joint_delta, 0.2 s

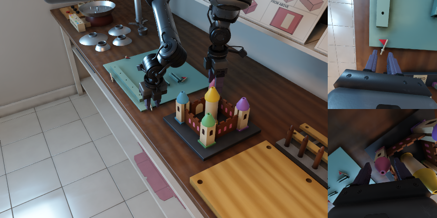R joints 67 -13 -117 58 -61 -8 -15, 395 92 119, -1 0 -100, -2 -100 0, 66. L joints 35 18 -104 91 -80 -53 96, 153 126 40, -6 27 -96, 97 23 0, 30. Torso joints 706. Base. Camera 67 -816 748, 11 78 -61, 98 -17 -4

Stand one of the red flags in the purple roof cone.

R500500500501500500500500 L497503485475553502453500 B500500500
